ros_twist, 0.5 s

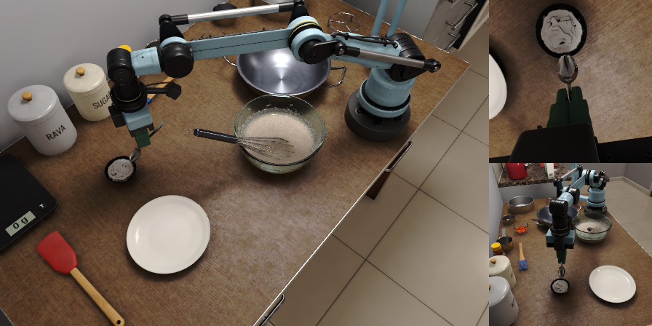R 580 108 98, 4 2 -100, 40 -92 0, 5. Camera 378 646 805, -3 -55 -84, -100 5 0

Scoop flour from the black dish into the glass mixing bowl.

twist: {linear: {x: 0.024, y: 0.010, z: -0.038}, angular: {x: 0.04, y: -0.09, z: 0.00}}
gripper: {position: 0.000}
